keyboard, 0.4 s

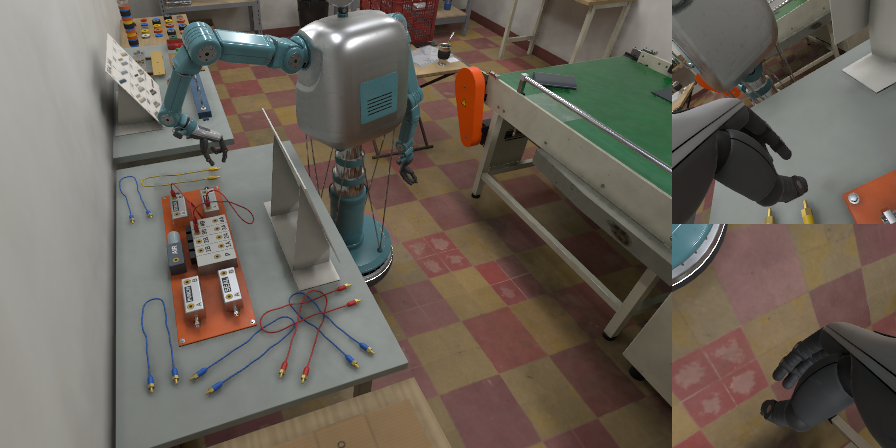R 413 1351 1840, 60 70 -39, -37 67 64, 25, tips 15 27 124, 21 67 125, 4 67 126. L -407 903 1342, 15 97 -18, -90 6 -44, 14, tips 15 -26 125, 15 -67 125, 7 -43 74. Base. Camera 1795, 1 67 75, 100 -2 0

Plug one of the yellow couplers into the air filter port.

L> a3 f4 s1 i8 e14 j2
